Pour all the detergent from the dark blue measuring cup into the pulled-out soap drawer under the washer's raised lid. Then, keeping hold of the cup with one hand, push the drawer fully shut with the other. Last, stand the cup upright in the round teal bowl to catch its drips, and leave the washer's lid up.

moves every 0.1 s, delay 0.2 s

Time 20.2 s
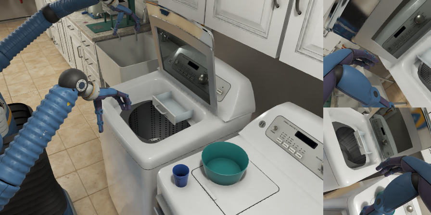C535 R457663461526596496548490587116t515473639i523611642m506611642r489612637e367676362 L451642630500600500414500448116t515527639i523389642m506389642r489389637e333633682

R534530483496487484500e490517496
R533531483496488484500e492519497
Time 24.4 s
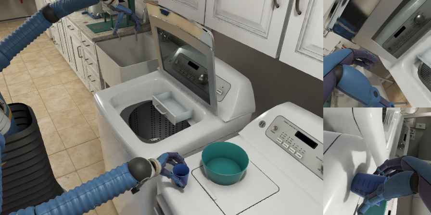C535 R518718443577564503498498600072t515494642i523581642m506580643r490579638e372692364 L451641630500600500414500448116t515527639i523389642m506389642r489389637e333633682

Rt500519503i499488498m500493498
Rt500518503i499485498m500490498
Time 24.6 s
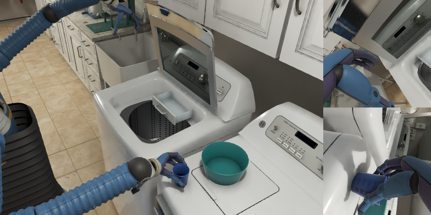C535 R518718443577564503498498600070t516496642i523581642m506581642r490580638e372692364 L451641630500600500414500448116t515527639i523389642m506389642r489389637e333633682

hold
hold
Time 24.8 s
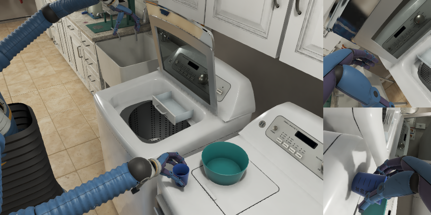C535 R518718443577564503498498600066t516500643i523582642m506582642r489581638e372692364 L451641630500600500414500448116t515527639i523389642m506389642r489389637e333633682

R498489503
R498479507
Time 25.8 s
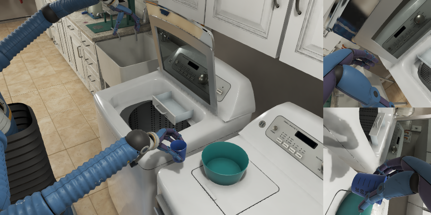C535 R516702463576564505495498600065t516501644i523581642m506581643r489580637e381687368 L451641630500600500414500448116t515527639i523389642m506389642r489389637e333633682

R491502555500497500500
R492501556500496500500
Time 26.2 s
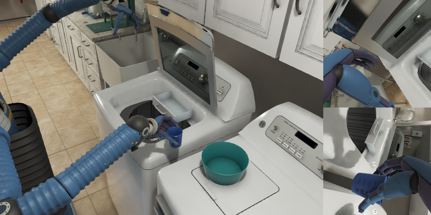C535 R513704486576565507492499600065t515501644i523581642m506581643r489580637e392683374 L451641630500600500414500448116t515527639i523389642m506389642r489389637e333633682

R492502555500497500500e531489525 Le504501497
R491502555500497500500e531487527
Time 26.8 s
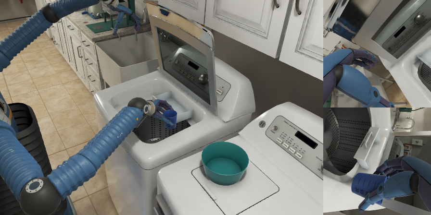C535 R509706521575565512485499599065t515501644i523581642m506581643r489580637e411677389 L451641630500600500414500448116t515527639i523389642m506389642r489389637e333633682

R492502555500496500500
R492502555500496500500
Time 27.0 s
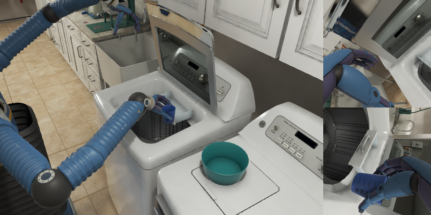C535 R508707533574566513483499599065t515501644i523581642m506581643r489580637e417675396 L451641630500600500414500448116t515527639i523389642m506389642r489389637e333632682

R491504555500497500500
R492504555500497500500e528493544
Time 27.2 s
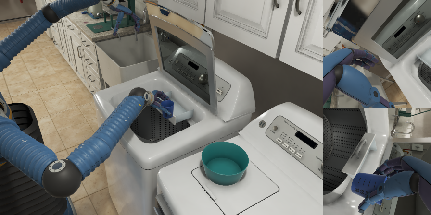C535 R507708544574566515480499598065t515501644i523581642m506581643r489580637e423672403 L451641630500600500414500448116t515527639i523389642m506389642r489389637e333632682

R492507554500497500500e526493544
R492507553500497500500
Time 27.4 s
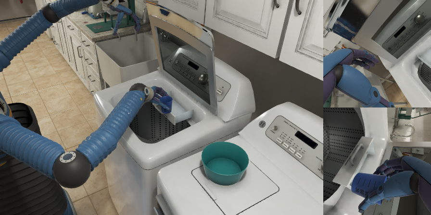C535 R505709556573566517478499598065t515501644i523581642m506581643r489580637e429671411 L451641630500600500414500448116t515527639i523389642m506389642r489389637e333632682

R492508550500497500500
R493507545500498500500
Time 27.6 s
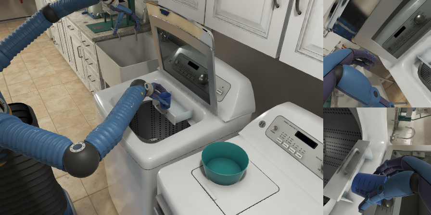C535 R504711567573566518476500597065t515501644i523581642m506581643r489580637e434669420 L451641630500600500414500448116t515527639i523389642m506389642r489389637e333632682

R495505534500498500500t500515502i499487498r500496500
R496502523e510498524
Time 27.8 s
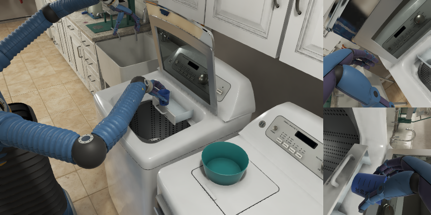C535 R502713578572567519474500597065t515501644i523581642m506581643r489580637e439669429 L451641630500600500414500448116t515527639i523389642m506389642r489389637e333632682

R497500512e505497514
Re503500507
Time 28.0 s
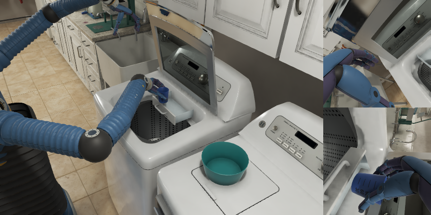C535 R501715586571567520473500596065t515500644i523581642m506581643r489580638e442669435 L451642630500600500414500448116t515527639i523389642m506389642r489389637e333632682

L498498500
hold
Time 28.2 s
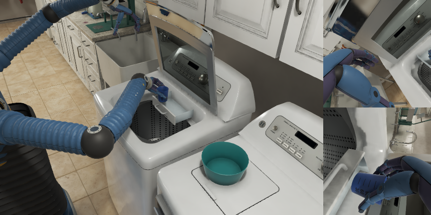C535 R501716589571567520473500596065t515500644i523581642m506581643r489580638e442668438 L451642630500600500414500448116t515527639i523389642m506389642r489389637e333632682

hold
R498496501501501503500
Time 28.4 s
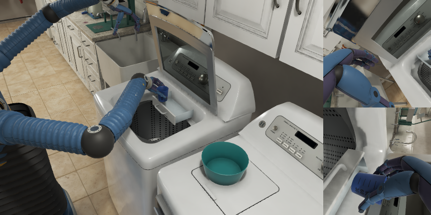C535 R501716589571567521473500596065t515500644i523581642m506581643r489580638e442669438 L451641630500600500415500448116t515527639i523389642m506389642r489389637e333632682

R498496502502503507500
R498494503503505511500 L498498501
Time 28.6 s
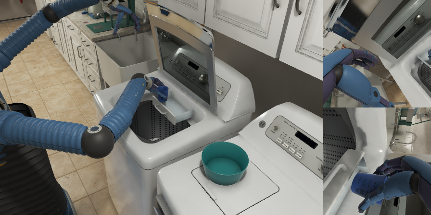C535 R501716589571567521472500596065t515500644i523581642m506581643r489580638e442669438 L451641630500600500415500448116t515527639i523389642m506389642r489389637e333632682

R498494503504507514500
R499494504505508516500
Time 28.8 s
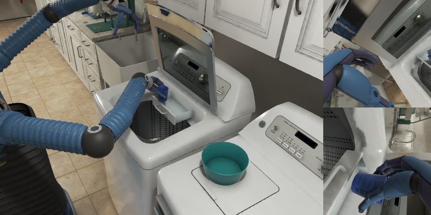C535 R501715589569570520474497597065t515500644i523581642m506581643r489580638e443668439 L451641630500600500414500448116t515527639i523389642m506389642r489389637e333633682

R500495504506508517500
R500495504507508516500
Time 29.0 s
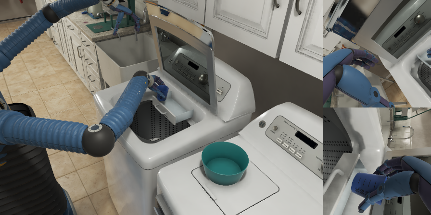C535 R500715590564574519478493597065t515500644i523581642m506581643r489580638e443668440 L451641630500600500414500448116t515527639i523389642m506389642r489389637e333633682

R502495504507508516500
R502496504508508516500
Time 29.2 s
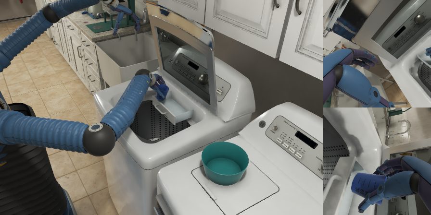C535 R500715591556581519485487598065t515500644i523581642m506581643r489580638e443668441 L451641630500600500414500448116t515527639i523389642m506389642r489389637e333633682

R503496504508508516500
R503498503508508515500e502506504
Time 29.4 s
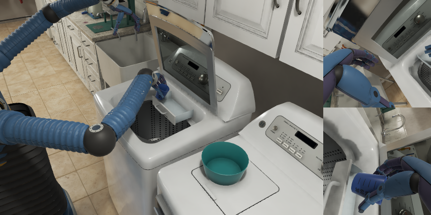C535 R500714592544587520495480598065t515500644i523581642m506581643r489580638e444669441 L451641630500600500414500448116t515527639i523389642m506389642r489389637e333633682

R504498503509508514500
R504498503509507512500
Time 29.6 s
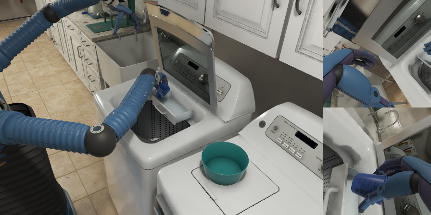C535 R501714592535591523503474597065t515500644i523581642m506581643r489580638e444671442 L451641630500600500414500448116t515527639i523389642m506389642r489389637e333633682

R504499502508506511500
R503499502508506511500
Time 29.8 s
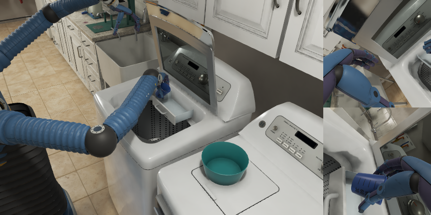C535 R501714593527592527512469594065t515500644i523581642m506581643r489580638e444671442 L451641630500600500414500448116t515527639i523389642m506389642r489389637e333632682

R503500501508507511500
R503501500509507511500
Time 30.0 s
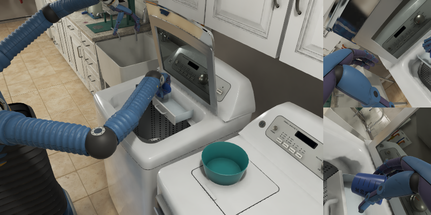C535 R502714594520593532519465592065t515500644i523581642m506581643r489580638e444673442 L451641630500600500414500448116t515527639i523389642m506389642r489389637e333632682

R502501500509506511500e500508499 L498498500
R502502499509506511500
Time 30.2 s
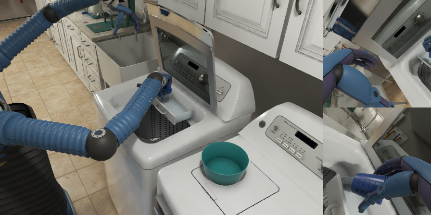C535 R503715594514592536527462588065t515500644i523581642m506581643r489580638e444675441 L451641630500600500414500448116t515527639i523389642m506389642r489389637e333632682

R502500499509506510500
R502503498510507510500
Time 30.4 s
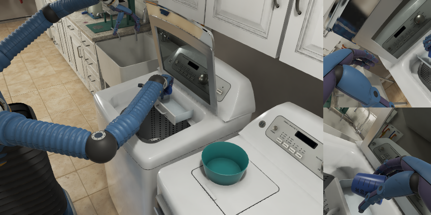C535 R503715595510591540532459585065t515500644i523581642m506581643r489580638e444677440 L451641630500600500414500448116t515527639i523389642m506389642r489389637e333632682

R502502499510507510500
R502500499510506509500
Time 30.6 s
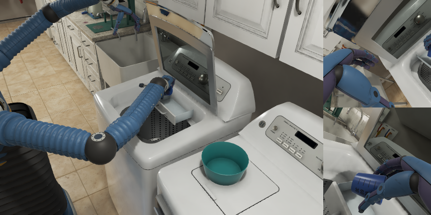C535 R504715595504589546539456581065t515500644i523581642m506581643r489580638e444678439 L451641630500600500414500448116t515527639i523389642m506389642r489389637e333632682

R502499499510506509500
R502499498511506509500
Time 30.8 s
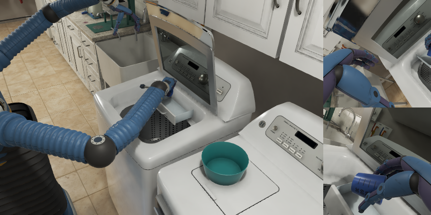C535 R505717595499585553548454574065t515500644i523581642m506581643r489580638e443680437 L451642630500600500414500448116t515527639i523389642m506389642r489389637e333632682

R502498497511507509500
R502498497511507509500t500515502m500492499e499506497
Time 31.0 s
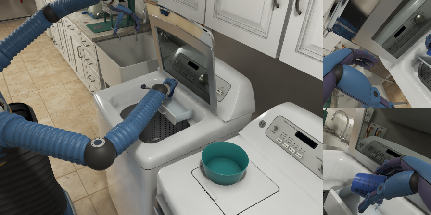C535 R505717595496580559555452569065t515500644i523581642m506581643r489580638e443682436 L451641630500600500414500448116t515527639i523389642m506389642r489389637e333632682

R502497497511506509500
R501497497511506508500
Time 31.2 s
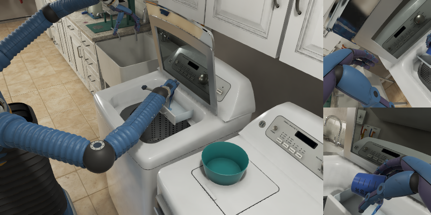C535 R506717594494575566561451562065t515500644i523581642m506581643r489580638e442684435 L451641630500600500414500448116t515527639i523389642m506389642r489389637e333632682

R500498498512506508500e500487500
R499496498511506507500
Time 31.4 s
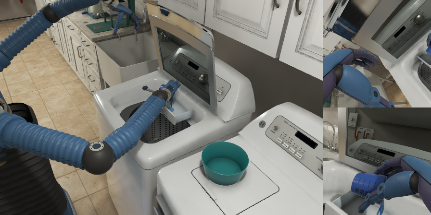C535 R507716594492569572567450555065t515500644i523581642m506581643r489580638e441684433 L451642630500600500414500448116t515527639i523389642m506389642r489389637e333632682

R500496497509506506500e501478504
R500496498509506505500e500495501
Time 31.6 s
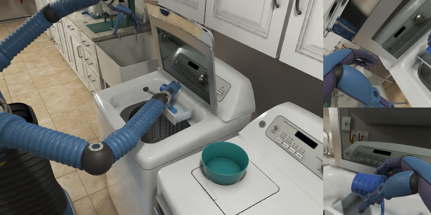C535 R507716594491562578572450548065t515500644i523580643m506581643r489580638e441681432 L451641630500600500414500448116t515527639i523389642m506389642r489389637e333632682

R500500497510506506500e501507501
R500497496512506506500
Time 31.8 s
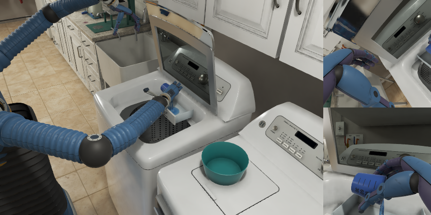C535 R508714593492556583576450541065t515500644i523580643m506581643r489580638e441673433 L451641630500600500414500448116t515527639i523389642m506389642r489389637e333632682

R500500495512506507500
R500499496512505506500
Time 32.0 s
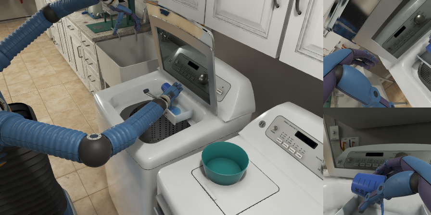C535 R509714593493549587580451534065t515500644i523580643m506581643r489580638e441673432 L451641630500600500414500448116t515527639i523389642m506389642r489389637e333632682

R499497498510502504500
R499498499507500503500
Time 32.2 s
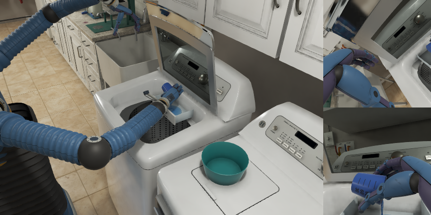C535 R509715592495543590583452528065t515500644i523580643m506581643r489580638e440676431 L451642630500600500414500448116t515527639i523389642m506389642r489389637e333632682

hold
R498498500
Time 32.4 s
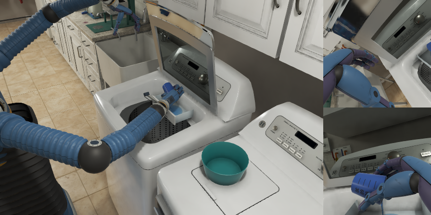C535 R510714591496534594586454521065t515500644i523580643m506581643r489580638e440679430 L451641630500600500414500448116t515527639i523389642m506389642r489389637e333632682

hold
hold
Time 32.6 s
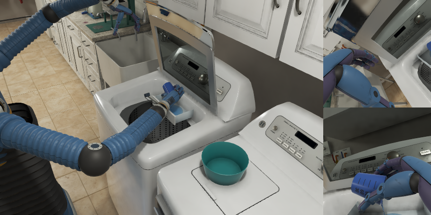C535 R510714591495531595587454520065t515500644i523580643m506581643r489580638e440682430 L451641630500600500414500448116t515527639i523389642m506389642r489389637e333632682

hold
hold
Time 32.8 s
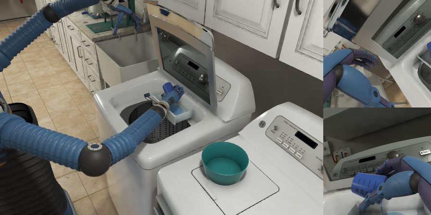C535 R510714591495531595587454520065t515500644i523580643m506581643r489580638e440682430 L451641630500600500414500448116t515527639i523389642m506389642r489389637e333632682

hold
hold
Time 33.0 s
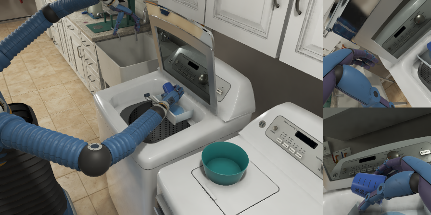C535 R510714591495531595587454520065t515500644i523580643m506581643r489580638e440682430 L451641630500600500414500448116t515527639i523389642m506389642r489389637e333632682

hold
hold
